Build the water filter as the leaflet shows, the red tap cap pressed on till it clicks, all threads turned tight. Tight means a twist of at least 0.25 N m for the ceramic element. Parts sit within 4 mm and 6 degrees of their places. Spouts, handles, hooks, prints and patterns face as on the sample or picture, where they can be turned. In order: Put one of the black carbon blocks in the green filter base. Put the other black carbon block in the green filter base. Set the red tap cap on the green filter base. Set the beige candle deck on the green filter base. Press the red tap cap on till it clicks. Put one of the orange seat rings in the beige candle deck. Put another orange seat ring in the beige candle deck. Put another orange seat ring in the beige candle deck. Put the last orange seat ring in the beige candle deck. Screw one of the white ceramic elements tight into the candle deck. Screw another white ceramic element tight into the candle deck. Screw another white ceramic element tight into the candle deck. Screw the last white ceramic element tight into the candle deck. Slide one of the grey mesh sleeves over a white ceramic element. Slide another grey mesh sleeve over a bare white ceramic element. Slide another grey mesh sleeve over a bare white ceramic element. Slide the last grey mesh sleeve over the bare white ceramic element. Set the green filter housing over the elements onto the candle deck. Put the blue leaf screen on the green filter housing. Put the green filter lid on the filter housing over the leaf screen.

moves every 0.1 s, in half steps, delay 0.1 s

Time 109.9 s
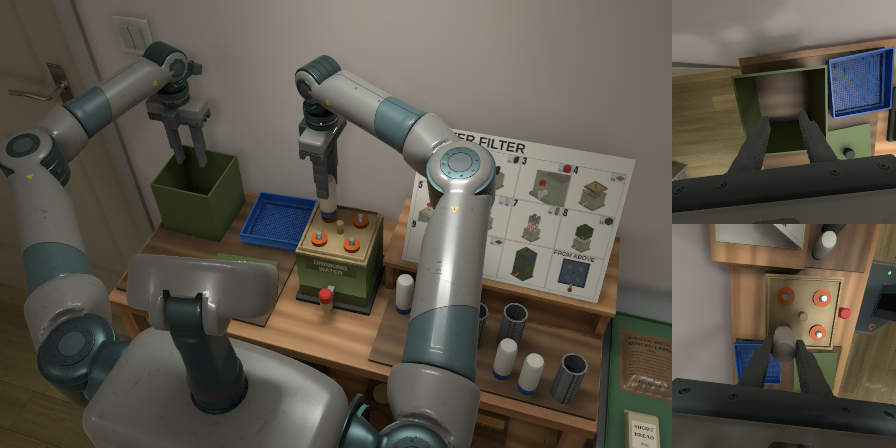C546 R486731499500600500454500411035e543668434 L405745540500600500596500472046e358684468

R502502496498652499500
R502502496500652500500
R502502496500652500500
R502502496500652500500
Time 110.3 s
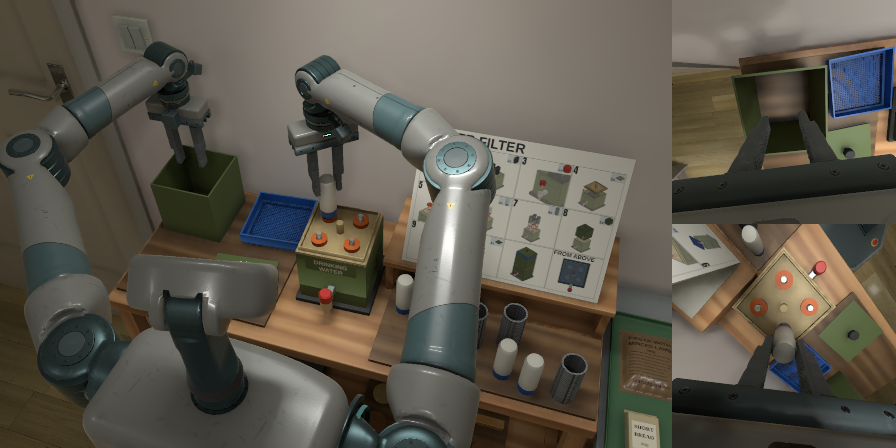C546 R486731499500600500403500474035e542665433 L405745540500600500596500472046e358684468

R502502496500652500500
R502502496500654500500
R502502496500654500500
R502502496500654500500e481478497
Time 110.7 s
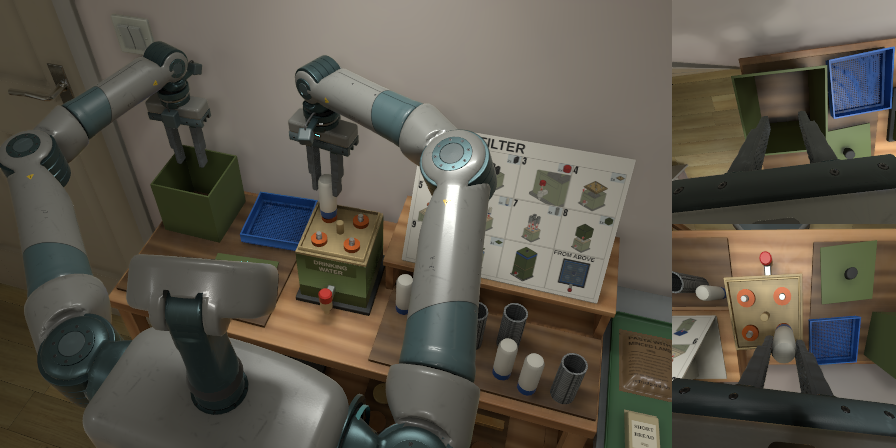C546 R486731499500600500416500554035e541662432 L405745540500600500596500472046e358684468

R502502496500652500500
R502502496500652500500
R502502496500652500500
R502502496500648500493
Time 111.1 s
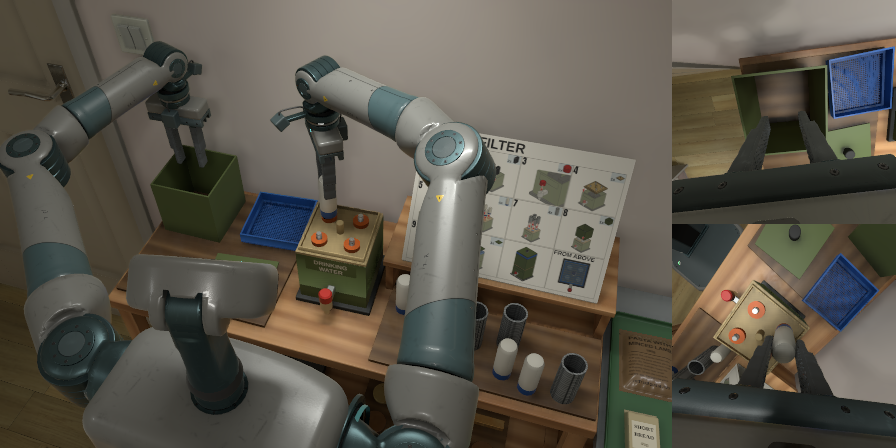C546 R486731499500600500483500599035e539657431 L405745540500600500596500472046e358684468

R502502496500630500500
R502502496500604500500
R502502496500566500500
hold
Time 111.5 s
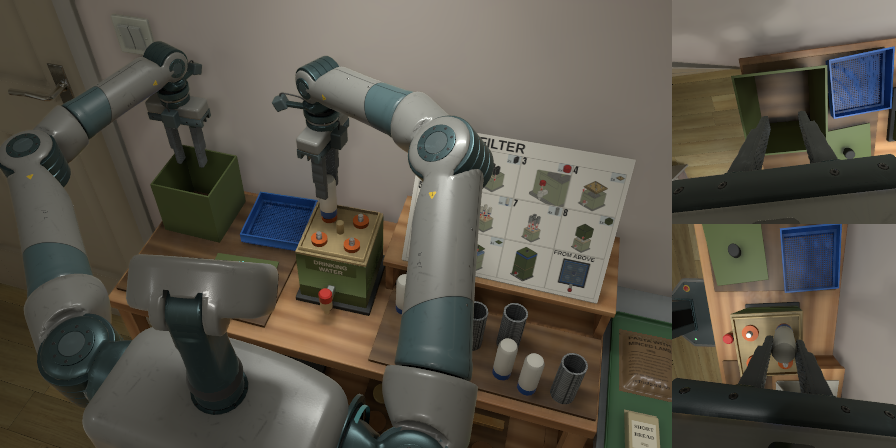C546 R486731499500600500549500587035e537653430 L405745540500600500596500472046e358684468

R502502496500514500500
hold
hold
hold
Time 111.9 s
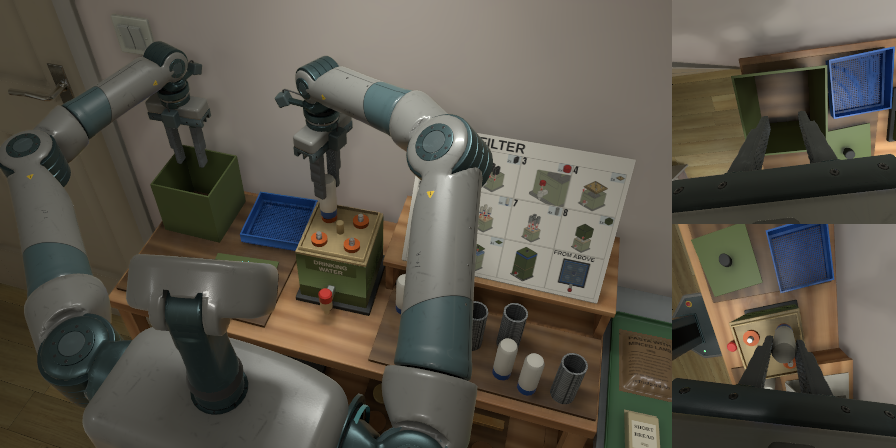C546 R486731499500600500558500581035e536652430 L405745540500600500596500472046e358684468

R502502496500490500510
R502502496500474500508
R502502496500436500500
R502498496500400500500
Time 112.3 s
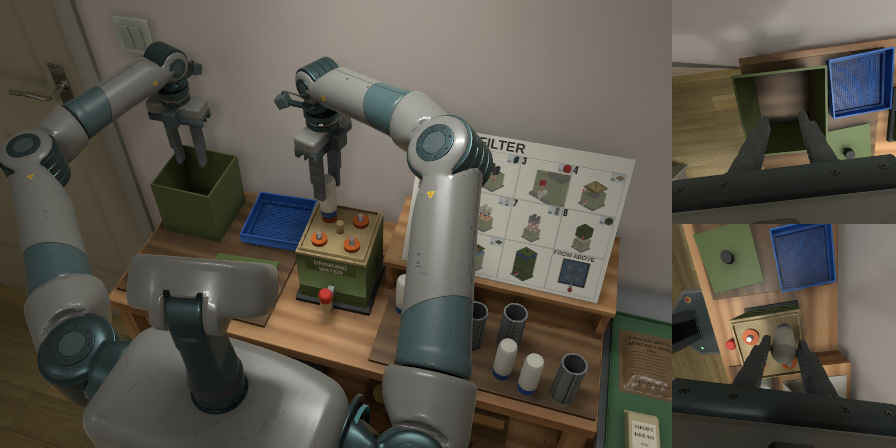C546 R486731499500600500552500585043e537653430 L405745540500600500596500472046e358684468

R502496496500372500500
R502496496500360500500
R502496496500356500500
R502498496500354500500
